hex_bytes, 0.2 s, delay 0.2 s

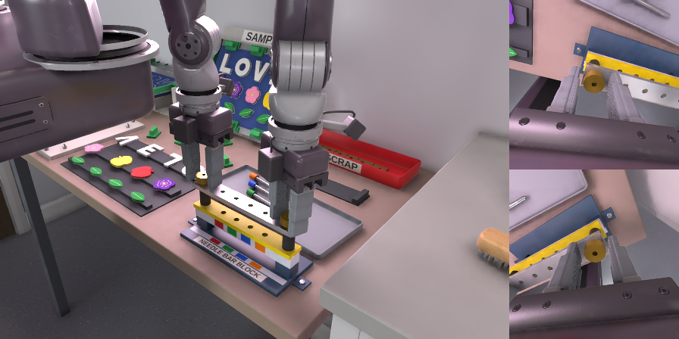R 51 349 494, -2 100 0, 50 1 -87, 38. L -84 347 615, 0 100 0, 82 0 -58, 38. Base. Camera 1239, 0 48 88, 100 -1 0

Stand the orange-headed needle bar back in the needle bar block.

8047FD7D780080080097F7FD80277180080080097D800800800
